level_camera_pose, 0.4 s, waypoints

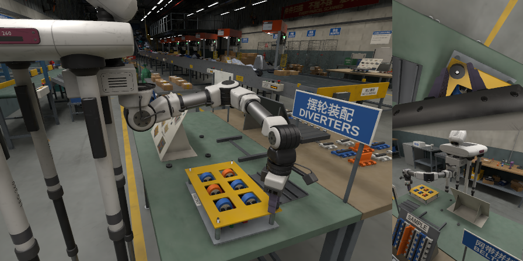R 233 449 531, 0 100 1, -54 1 -84, 38. Base. Camera 534, 0 36 93, 100 1 0
R558612383500600501446501416038 B500500500

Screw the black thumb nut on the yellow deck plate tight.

R558612383501600500537500407038
